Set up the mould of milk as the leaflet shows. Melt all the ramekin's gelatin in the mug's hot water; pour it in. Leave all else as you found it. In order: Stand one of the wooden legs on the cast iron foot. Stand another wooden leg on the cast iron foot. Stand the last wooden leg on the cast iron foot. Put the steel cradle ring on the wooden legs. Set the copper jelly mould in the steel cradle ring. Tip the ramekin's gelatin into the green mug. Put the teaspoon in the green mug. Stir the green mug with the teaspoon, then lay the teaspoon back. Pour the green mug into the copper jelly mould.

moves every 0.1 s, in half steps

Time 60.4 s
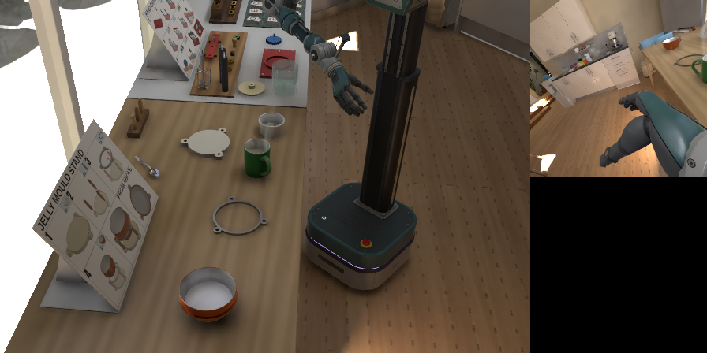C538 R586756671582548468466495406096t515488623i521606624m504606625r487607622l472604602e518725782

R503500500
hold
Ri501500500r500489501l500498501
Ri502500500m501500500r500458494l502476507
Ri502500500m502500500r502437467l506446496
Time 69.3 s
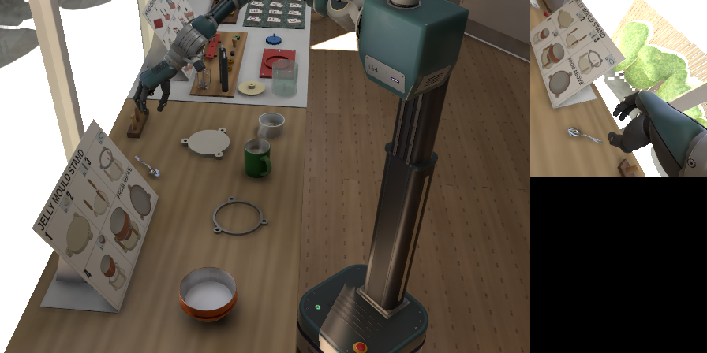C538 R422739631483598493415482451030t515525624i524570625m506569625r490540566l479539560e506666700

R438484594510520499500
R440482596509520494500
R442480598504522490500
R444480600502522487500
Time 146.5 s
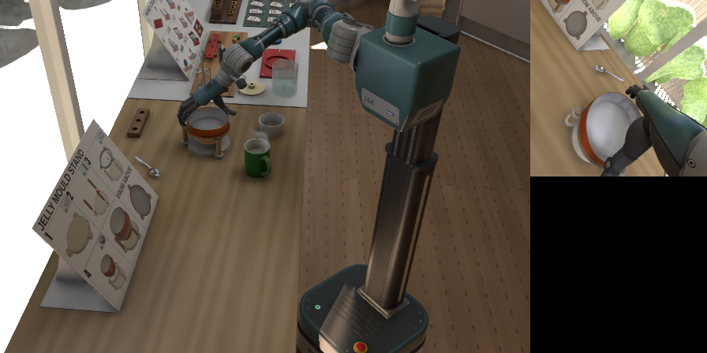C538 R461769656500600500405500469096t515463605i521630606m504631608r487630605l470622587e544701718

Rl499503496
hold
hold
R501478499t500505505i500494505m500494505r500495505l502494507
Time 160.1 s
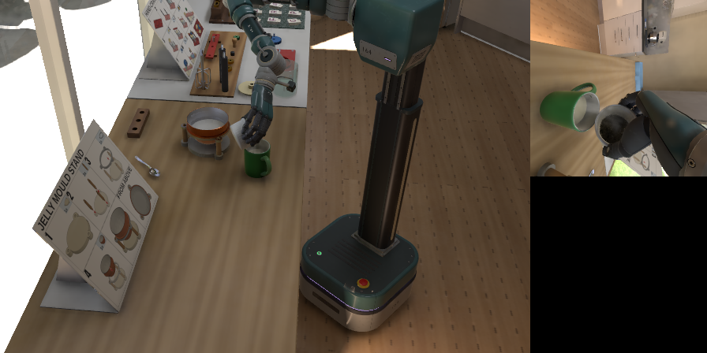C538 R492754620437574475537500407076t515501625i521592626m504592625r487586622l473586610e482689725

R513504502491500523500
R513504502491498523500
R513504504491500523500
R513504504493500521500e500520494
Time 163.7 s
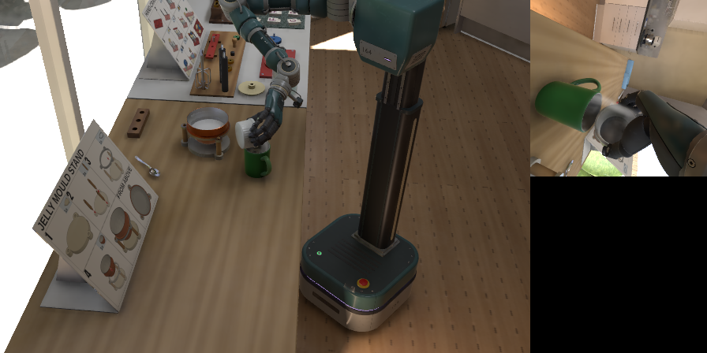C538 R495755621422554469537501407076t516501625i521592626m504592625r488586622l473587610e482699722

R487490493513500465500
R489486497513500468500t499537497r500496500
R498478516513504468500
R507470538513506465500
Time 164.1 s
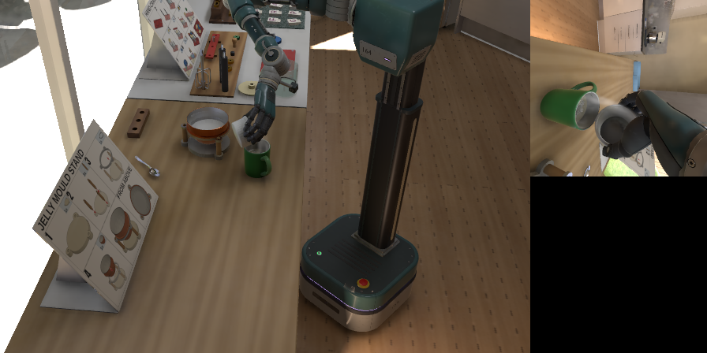C538 R493753622437574476536500407076t515501625i521592626m504592625r488586622l473587610e482690726

R516470551513508462500
R515476555513508462500
R516490554515508463500
R514504554513508462500
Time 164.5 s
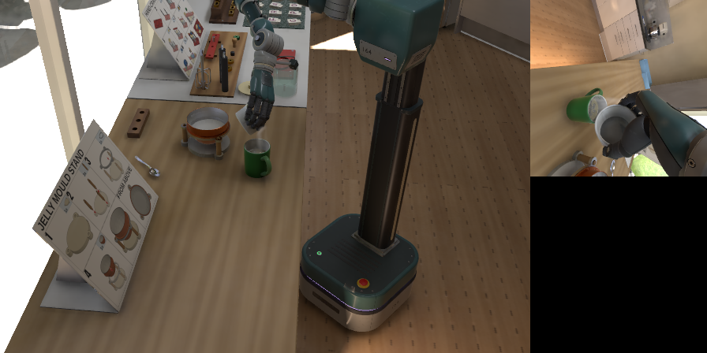C538 R497749634458590486531500405076t515501625i521592626m504592625r488586622l473587610e486685738

R516518554513508462500
R515526555512508461500
R515532555512508461500
R515536555510508462500
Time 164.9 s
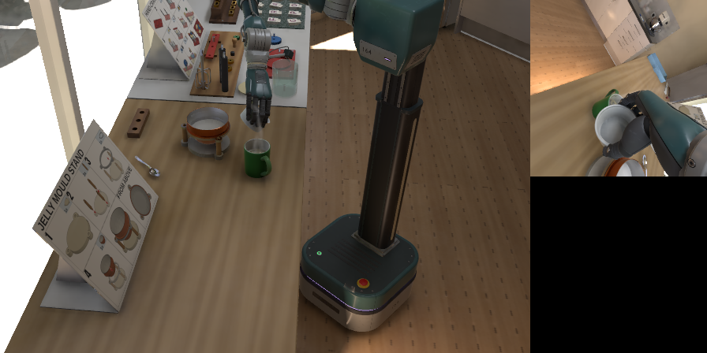C538 R500756646484599495526500403076t515501625i521592626m504592625r488586622l473587610e492686748

R516540557510508462500
R518540558510508462500
R518540558509508460500
R518540558509508460500
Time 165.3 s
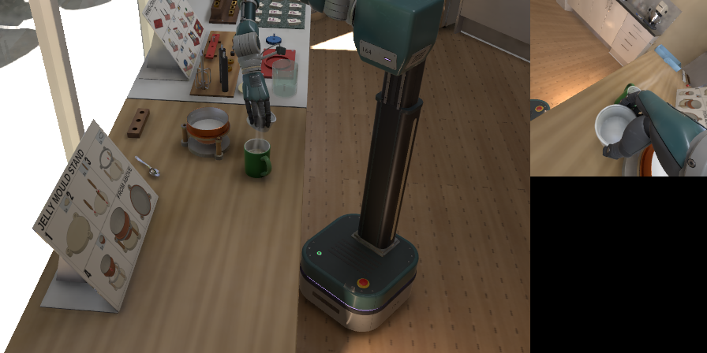C538 R504764658511599501520499402076t515501625i521592626m504592625r488586622l473587610e497689756

R518540561509508460500
R519540560509508460500
R521540561507508459500
R518542558506508460500t501536497
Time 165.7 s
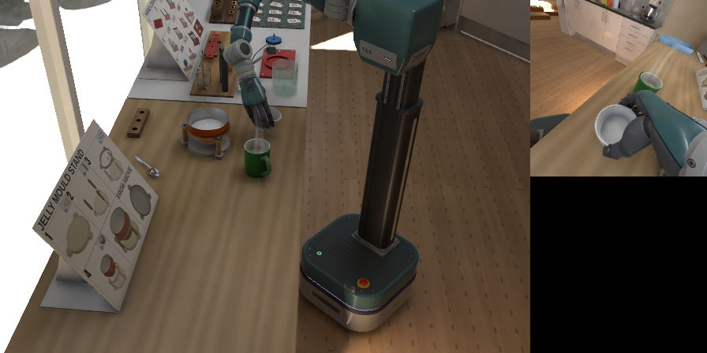C538 R508772670539592505514500401076t514501625i521592626m504592625r488586622l473587610e501691761

R516544551505506468500
R514546537504506476500
R510538521503502486500
R506528509
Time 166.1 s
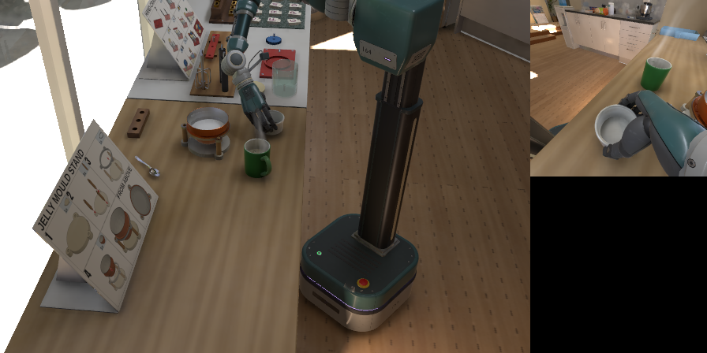C538 R511781677553585506511500401076t514501625i521592626m504591625r488586622l473587610e500692760

R503516500
R504506499501500501500
hold
R503498500
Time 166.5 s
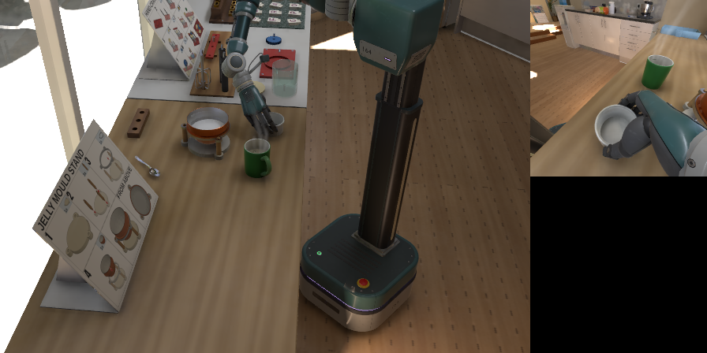C538 R511782677552585506511500401076t514501625i521592626m504591625r488586622l473587610e499692758

R503500500500500500500t501528499i500483500m500489499r501498500
Rt500509501i500494501m500496500r500499500l500501500
Rt500499500i500501500m500501500r500501500
R501498499t500499500i500501500l500501500
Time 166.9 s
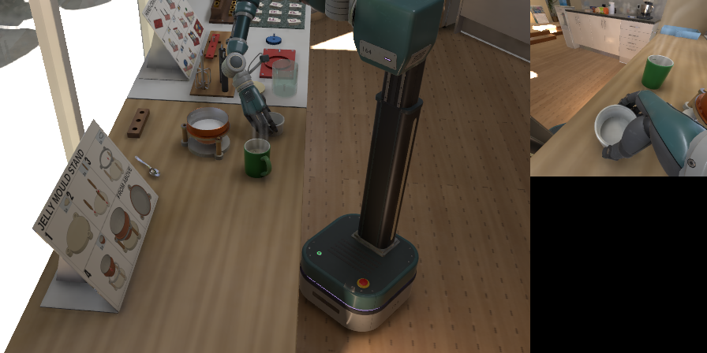C538 R511782677553585506511500401080t514498625i521593626m504592625r488587622l473588610e499692758

Rt500499500i500502500m500502500r500502500l500502499
Rt500499500i500502500m500502500r500503500l500503499
Rt500495500i500506500m500507500r500508500l500508497
Rt500489498i500511499m500513500r500514500l499512495
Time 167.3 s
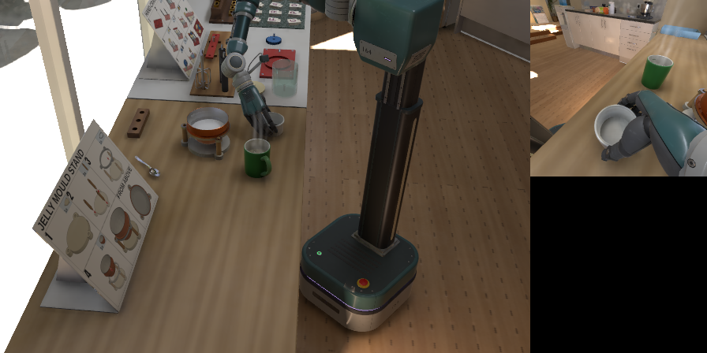C538 R511782677553585506511500401090t514494624i521599626m504598625r488593622l473592608e499692758

Rt501488496i500512497m500514498r500519498l499516492
Rm500509498l499513493
Rt500497499l499509495
hold
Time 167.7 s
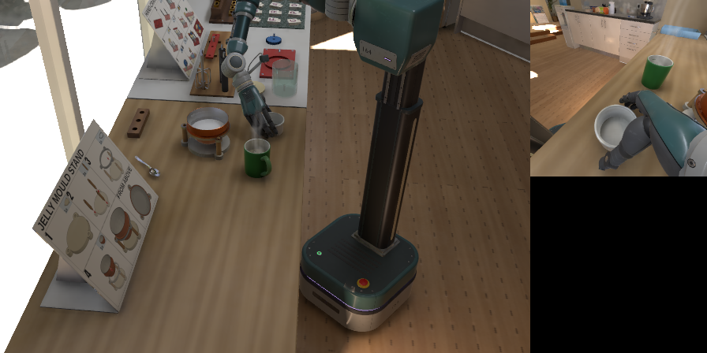C538 R511782677553585506511500401096t515484621i522609623m504610624r487609620l473604603e499692758

Rl499504497
Rl499502499
hold
Rl499502498
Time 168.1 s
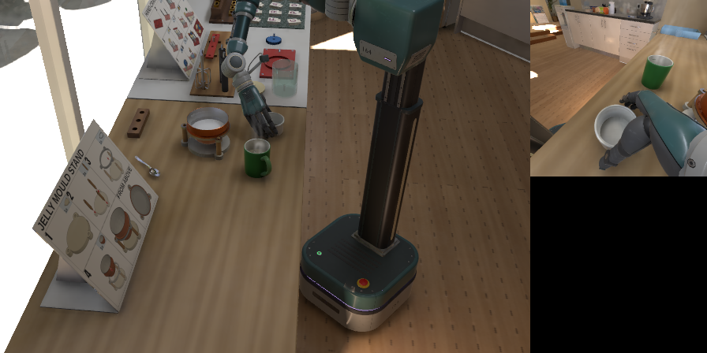C538 R511782677553585506511500401096t515485622i522609623m504610623r487610620l472605602e499692758

Rl500503498
R503498500
R501486501l499504497
R500472500l499502499
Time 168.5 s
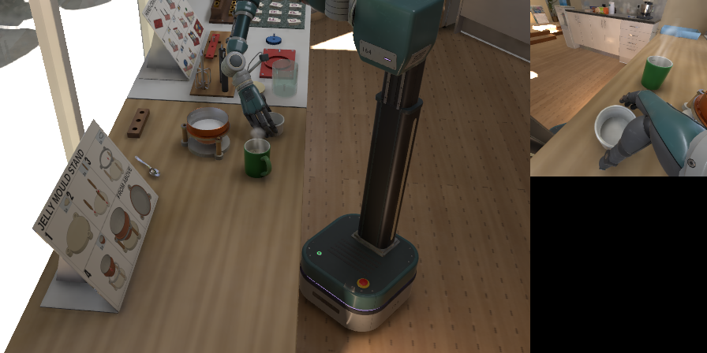C538 R510781677552585506511500401096t515485622i522609623m504610623r487610620l472607601e499692759

R497458500
R496452499
R496456499
R497466500
